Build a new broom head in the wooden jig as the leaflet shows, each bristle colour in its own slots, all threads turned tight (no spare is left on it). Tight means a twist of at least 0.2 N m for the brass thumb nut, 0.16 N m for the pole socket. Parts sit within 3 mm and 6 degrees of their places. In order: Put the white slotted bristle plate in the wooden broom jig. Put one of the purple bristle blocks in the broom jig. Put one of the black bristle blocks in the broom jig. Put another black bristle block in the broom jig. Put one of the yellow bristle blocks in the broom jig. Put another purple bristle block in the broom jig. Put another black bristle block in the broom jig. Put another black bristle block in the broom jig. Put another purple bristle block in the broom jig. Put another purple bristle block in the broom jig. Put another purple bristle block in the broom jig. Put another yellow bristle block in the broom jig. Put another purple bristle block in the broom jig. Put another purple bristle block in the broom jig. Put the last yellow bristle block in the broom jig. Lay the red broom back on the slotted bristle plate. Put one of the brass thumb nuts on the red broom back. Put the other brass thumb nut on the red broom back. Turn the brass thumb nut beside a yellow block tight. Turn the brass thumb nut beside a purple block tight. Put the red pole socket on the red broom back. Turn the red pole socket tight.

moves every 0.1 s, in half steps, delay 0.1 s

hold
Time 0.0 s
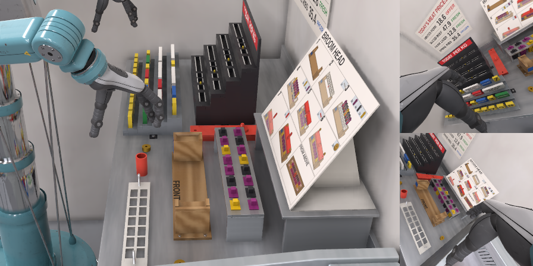C532 R465634474500600500591500542096t515488623i521606624m504606625e385599495 L440644631500600500409500457096t515512623i521394624m504394625e368624666

Le508496509
Le516492523
Le523488531
hold
hold
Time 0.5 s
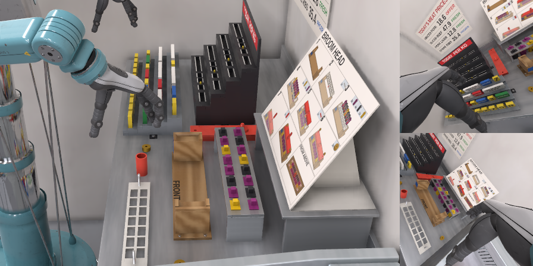C532 R465634474500600500591500542096t515488623i521606624m504606625e385599495 L440644631500600500409500458096t515512623i521394624m504394625e371622670

hold
B500499499
B499493494
B498482486
B497469476
B496458467
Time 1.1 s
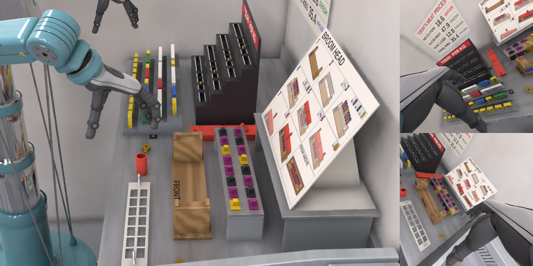C532 R463633467500600499592500540096t515488623i521606624m504606625e382599487 L442644625500600499408500460096t515512623i521394624m504394625e376622663

B495449460
B493443455
B492439451
B492437450
B492438451
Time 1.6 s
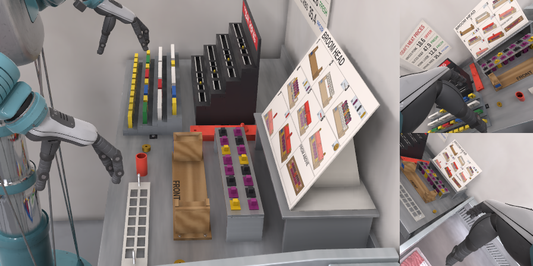C532 R446634421500600500597500524096t515488623i521606624m504606625e369599454 L452644580500600500403500476096t515512623i521394624m504394625e394622628

B493442453
B494447457
B495454463
B496464471
B497475480
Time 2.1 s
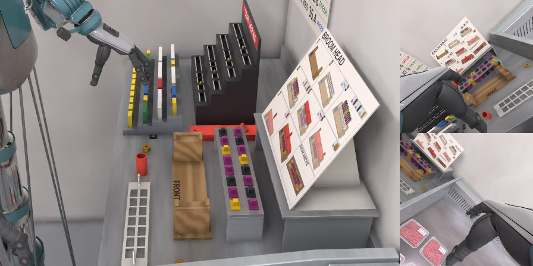C532 R424634382500600500600500509096t515488623i521606624m504606625e356599430 L454644538500600500400500491096t515512623i521394624m504394625e403622600

B499487489
hold
hold
hold
hold
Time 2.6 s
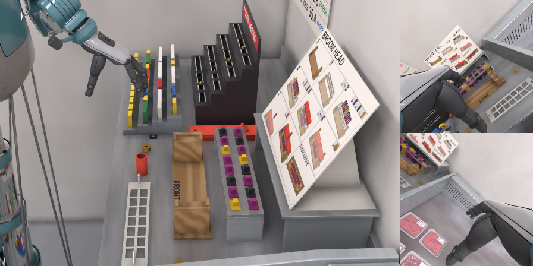C532 R418634374500600500600500505096t515488623i521606624m504606625e351599424 L454644529500600500400500495096t515512623i521394624m504394625e405622592

hold
hold
hold
hold
hold
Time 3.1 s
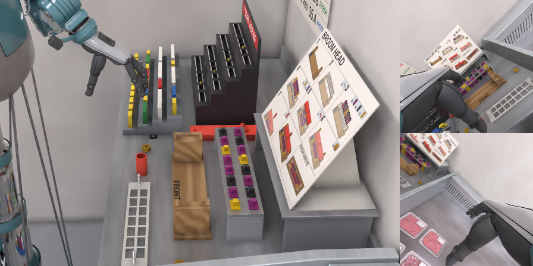C532 R417634374500600500600500505096t515488623i521606624m504606625e351599424 L454644528500600500400500495096t515512623i521394624m504394625e405622591

hold
Lm500501500
Li498500500m500515500
Li496500500m500547485
Li495500500m501556465
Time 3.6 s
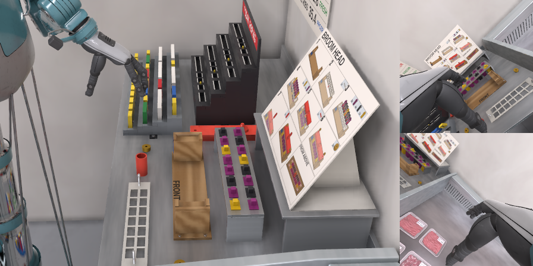C532 R417634374500600500600500505096t515488623i521606624m504606625e351599424 L454644528500600500400500495096t515512623i521394624m504397625e405622591

Li496500500m502544453
Lm502520463
hold
hold
Lm500500498
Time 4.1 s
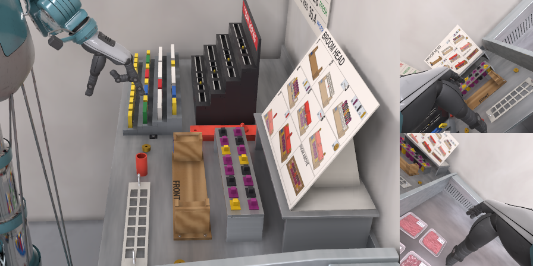C532 R417634374500600500600500505096t515488623i521606624m504606625e351599424 L454644528500600500400500495072t515512623i516395624m506456577e405622591

Rm500499500
Ri498500500m500485500
Ri496500500m500453485
Ri495500500m501444465
Ri496500500m502456453
Rm502480463
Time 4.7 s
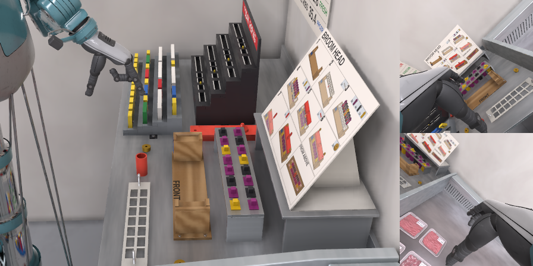C532 R417634374500600500600500505077t515488623i517605624m505555603e351599424 L454644528500600500400500495072t515512623i516395624m506456575e405622591

hold
Rm501498493
Rm500500498
hold
R500498500e499506498 L500498500e503506498
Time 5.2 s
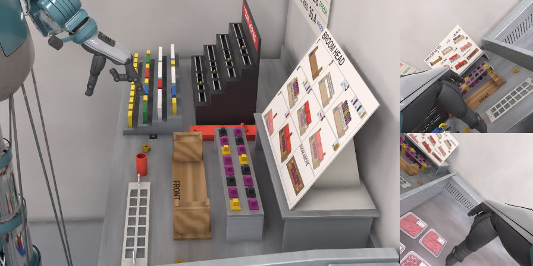C532 R417634374500600500600500505071t515488623i516605624m506543575e351599424 L454644528500600500400500495072t515512623i516395624m506456575e405622591

Re500512496 Le507514496
Re499518494 Le509522492
Re499520491 Le513526490
Re499524491 Le514528489
Re502526492 Le513528487
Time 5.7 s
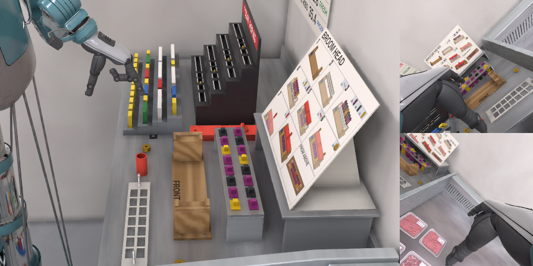C532 R417634374500600500600500505072t515488623i516605624m506544575e351602423 L454644528500600500400500495072t515512623i516395624m506456575e407626590

Re502524492 Le513528487
Re502522492 Le513526487
R500500500e500518493 L500500500e513520490
R500502500e501512495 L500502500e508514493
Re501508497 Le504508495
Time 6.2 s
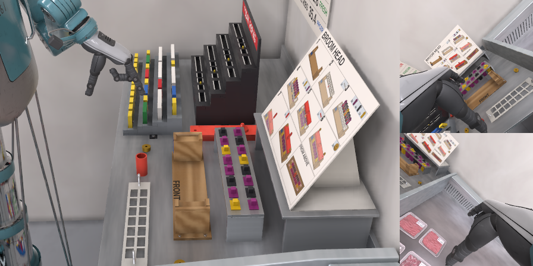C532 R417634374500600500600500505072t515488623i516605624m506544575e351609420 L454644528500600500400500495072t515512623i516395624m506456575e411634587

hold
hold
hold
R506510517500496500500t500505501i500490501 L509508518500502500500t500495501i500510501e509498527
R514520538500490500500t500511501i500484501 L516516539500506500500t500489501i500516501e517498555
R523530566500484500500t500511501i500484501 L526526563500510500500t500488501i500516501e509502581
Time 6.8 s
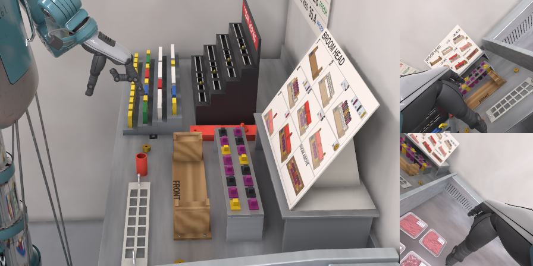C532 R418635375500600500600500506070t515489623i516603624m506544575e351610421 L454644529500600500400500496070t515511623i516397624m506456575e412634588

R528538586500480500500t500513500i500488500 L534532580500514500500t500487500i500513500
R530546596500478500500t500512500 L537536590500516500500t500488500i500507500
R533548597502476499500t500510501i500489500m500500499 L538538594500516500500t500488500i500506500
R534548599502474499500t500502500i500499500 L539538593500514500500t500495500i500506500m500500499
R534546599502476499500t500504500i500497500 L539538593500514500500t501484499i501519498m500500497e471494587
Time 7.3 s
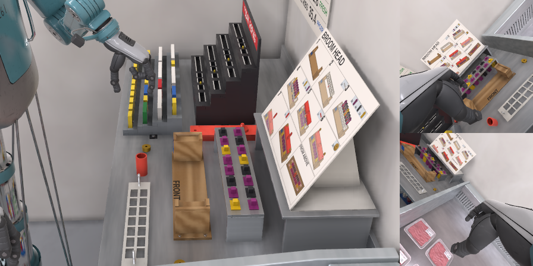C532 R426646399500600500597500526039t515508625i516581625m506544574e348619429 L464654553500600500400500509039t515491624i516417625m506456575e409634617

R534546599500476500500t500501499i500504500 L540538595500516500500t500498500i500501500m500500499e470488583
R533548597500476500500t500501500 L540538595500516500500t500489499i500507499m500500499
R533548597502476499500 L539538593500514500500t499504500i499491501m500500502
R533546597502476499500 L539536593500514500500
R534546599500476500500 L539536593500514500500m500500501
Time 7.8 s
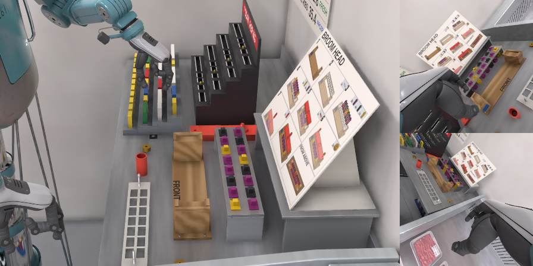C532 R435659425500600500588500547040t515509624i516584625m506544574e350625434 L475664577500600500403500523028t515483624i515424625m506456574e403629638

R534546599500476500500 L539538593499516498500i500497500
R533548597502476499500 L538538591499516498500
R533546597502476499500 L538534587500514500500
R533546597502476499500e539530523 L531526570500510500500
R533546597500476500500e544532527 L522518548500508500500
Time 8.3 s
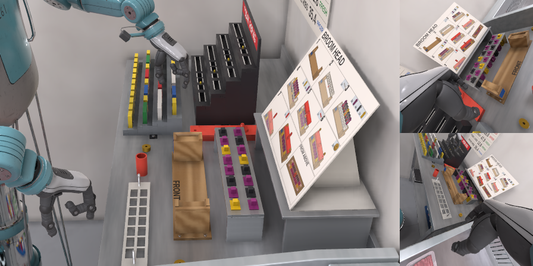C532 R444671452500600500576500565040t515509625i516584625m506544574e359631438 L485673601500600500407500536034t515487624i515419625m506456574e401622648

R533548597500476500500e548530530 L510510524
R534546599502476499500e549530531 L502504508
R534546599502476499500e552528536
R531546598500476500500e555528542
R533546597500476500500e556524546
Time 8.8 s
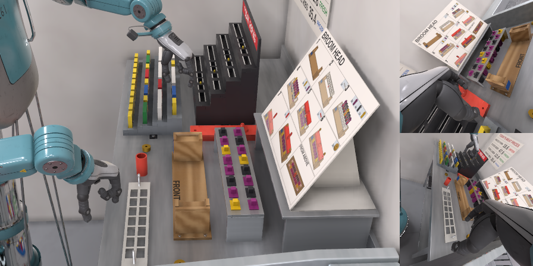C532 R453684478500600500560500580040t515509625i516584625m506544574e373639447 L487675606500600500408500539034t515487624i515419625m506456574e401621649

R533548597502476499500e558522549
R533548597502476499500
R530552594500476500500
R529564583499476498500
R522574568501478497500
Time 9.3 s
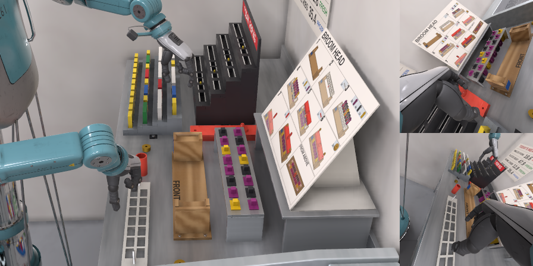C532 R461696501499600500542500591040t515509625i516584625m506544574e386643458 L487675606500600500408500538034t515487624i515419625m506456574e401621649

R515574545502482499500
R506564522500486500500
R502538508500492500500
hold
L500500500
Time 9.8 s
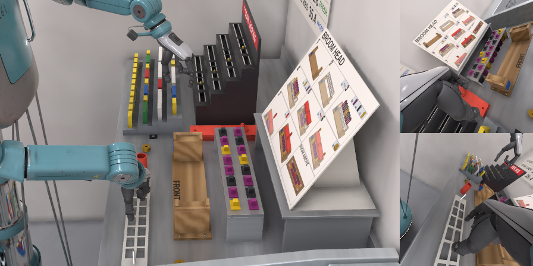C532 R464713512500600500528500596040t515509625i516584625m506544574e397643467 L487675606500600500408500538034t515487624i515419625m506456574e401621649

hold
R499500498500500500500
hold
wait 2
R499526498
R496550498e515496502
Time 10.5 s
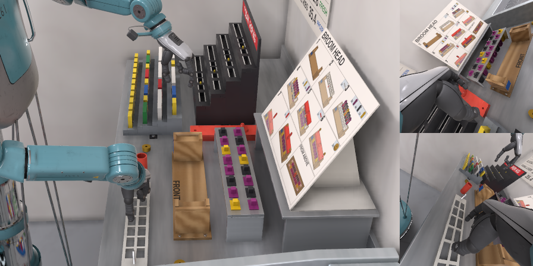C532 R464713511500600500528500596040t515509625i516584625m506544574e396643467 L487675606500600500408500538034t515487624i515419625m506456574e401621649

R496548498
R500532496
R500516500
R501508502
hold
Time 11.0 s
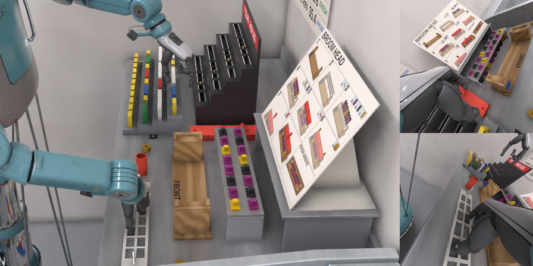C532 R464722511500600500528500596040t515508625i516584625m506544574e400642469 L487675606500600500408500539034t515487624i515419625m506456574e401621649

Ri499501500
Rt499502500i499497500
Rt500504500i500495500
hold
Rt500504500i500495500
Rt500504500i500495500
Ri500495500
Rt500504500i500495500
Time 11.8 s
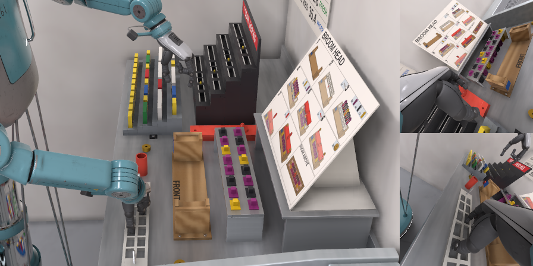C532 R464722511500600500528500596035t515511625i515579625m506544574e400642469 L487675606500600500408500538034t515487624i515419625m506456574e401621649

Rt500504500i500495500
Rt500504500i500495500
Rt500505500i500495500
Ri500495500
R498504497t499505500i501500500
Rt499505500m500500501
Rt499502500i500497500
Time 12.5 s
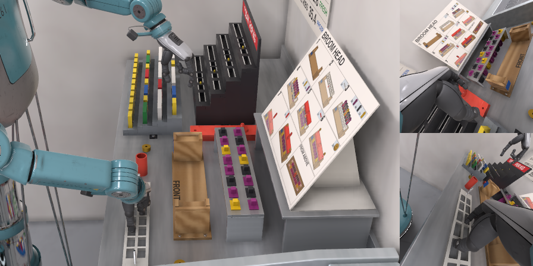C532 R464722511500600500528500596028t516516625i515575626m506544574e400642469 L487675606500600500408500538034t515487624i515419625m506456574e401621649

Rt500505499i501492499m500500499
Rt500508499i501489499m500500497
hold
Rt500508499m500500497
Rt500509499m500500497
Ri501490498m500500497
Rm500500497
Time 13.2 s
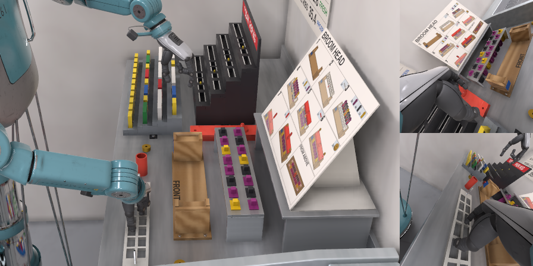C532 R464722511500600501528499596026t516517625i515574626m506544570e400642469 L487675606500600500408500538034t515487624i515419625m506456574e401621649

Lt500496500i500503500
R498496497m500500497 Lt500491500i500508500
R498486497 Lt500488500i500512500
R500464500m500500497 Lt500489500i500512500
R501442502 Lt500490500i500511500
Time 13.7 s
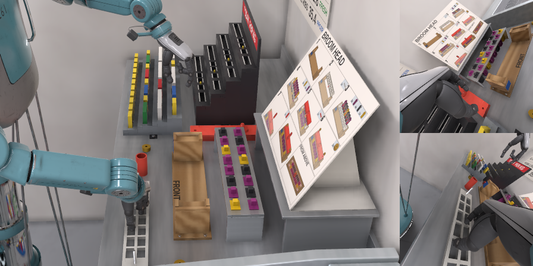C532 R464719511500600500528500596026t516517625i515573625m506544565e398643467 L487675606500600500408500539018t515476624i515429625m506457574e401621649

R507418508 Lt501493499i501509498m500500499
R514408515m500501498 Lt500501500i500502500m500500501
R531412533 Lt500499500i500501500m500500501
R548428548 Lt501490497i501511497m500500499
R564448564e568482536 Lt500500501i499501500m500499500
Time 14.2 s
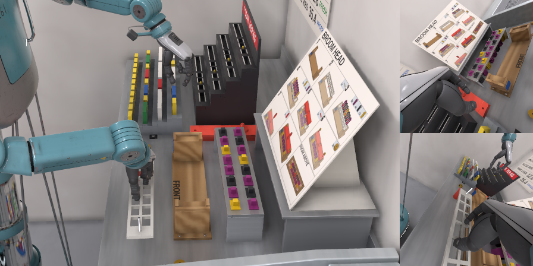C532 R469699516500600500528500596027t516517625i515573625m506545563e399642464 L487675606500600500408500538011t515472624i516436625m506457575e401621649

R572466573502500499500e586470535 Lt500496499i500504499m500500499
R575476574e590460542 Lt501488496i502510496m500500498
R574480572e583456560 Lt500502501i500496501m500500501
R571492572 Lm500500501
R566508568 Lt499509503i498490503
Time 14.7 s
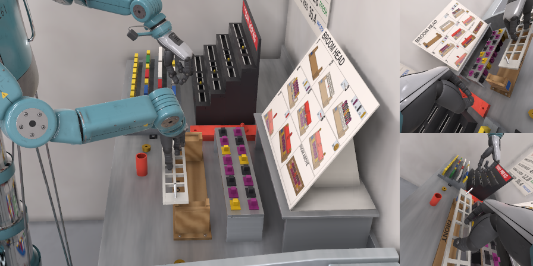C532 R489691536500600500528499596027t516517625i515573625m506545563e424631480 L487675606500600500408500538003t516466624i516440624m506456574e401621649

R545530548 Li499496501
R521542523
R505532504
Re508492502
hold
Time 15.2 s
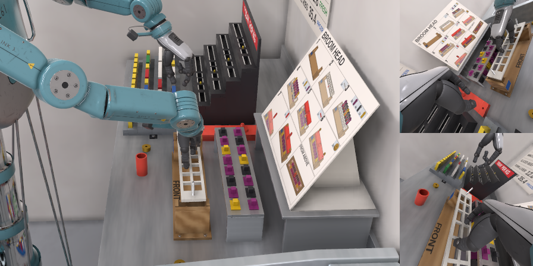C532 R495698543501600501528499596027t515517625i515573625m506545563e432621492 L487675606500600500408500539009t515470625i515437625m506456574e401621649

hold
hold
R500500500
hold
hold
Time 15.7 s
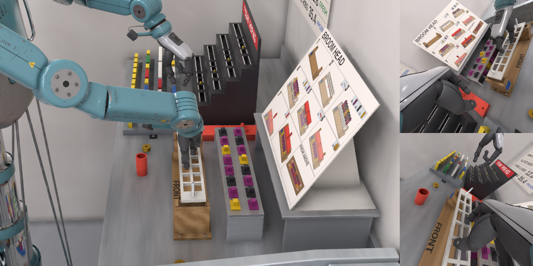C532 R496698543501600501528499596027t515517625i515573625m506545563e432621492 L487675606500600500408500538009t515470625i515437625m506456574e401621649

hold
R500498500
Re498512492 Le502502503
Re496520489
R500500500e496524486 L500498500e501510506
Re495528484 Le501512506
Re495532484 Le502516508
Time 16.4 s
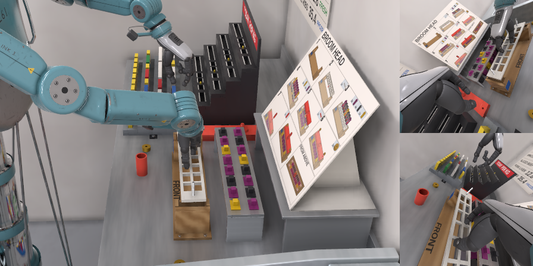C532 R496698543501600500528499596027t515517625i515573625m506545563e432625490 L487675606500600500408500538009t515470625i515437625m506456574e402622650

R500498500e496534481 Le502518508
Re498536480 Le505520509
R500498500e499540482 Le505522509
Re499542482 Le506524510
Re501544483 L500498500e506526510
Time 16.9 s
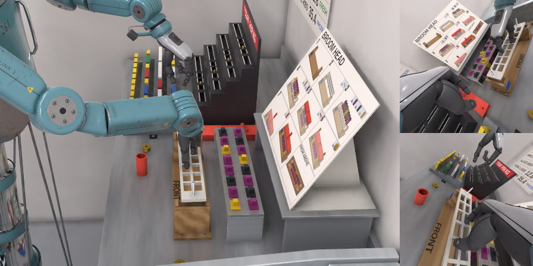C532 R496698543501600500528499596027t515517625i515573625m506545563e431637484 L487675606500600500408500538009t515470625i515437625m506456574e403628652

Re501544483 Le508528509
Rt501509499i500491499e504544484 Le508528509
Re505542485 Le508528509
Re506542487 Le510528508
Re507540489 Le511528510
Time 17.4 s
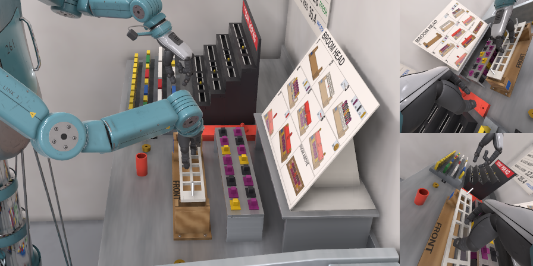C532 R496698543501600501528499596027t516517625i515573626m506545563e431646481 L487675606500600500408500539009t515470625i515437625m506456574e404634654

Re510540489 Le511528507
Re510540489 Le511528507
Re511540491 Le511528507
Re511538491 Le513528506
Re512536493 Le513528506
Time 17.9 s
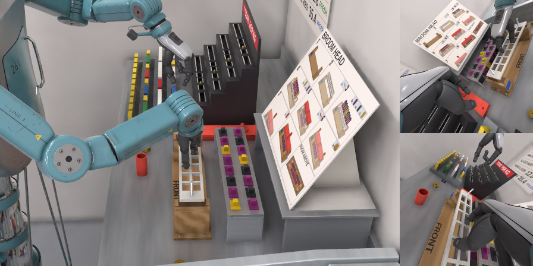C532 R496698543501600501528499596027t516517625i514573626m506545563e434657478 L487675606500600500408500538009t515470625i515437625m506456574e407642657

Re513536495 Le513528506
Re513536495 Le515528505
Re516536495 Le515528505
R500500500e516536495 Le517528506
Re517536497 Le517528506
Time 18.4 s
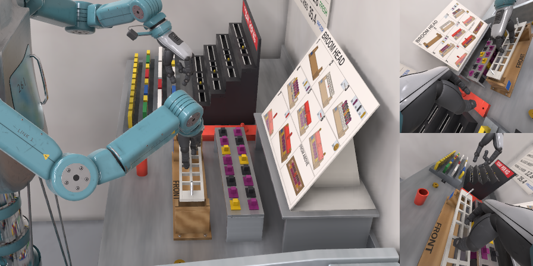C532 R496698543501600501528499596027t516517625i514573626m506545563e438669476 L487675606500600500408500538009t515470625i515437625m506456574e412651658

Re515534498 Le516528504
Re513528499 L500502500e514522503
Re512520500 Le511516503
R500500500e509516499 Le508514502
Re507512500
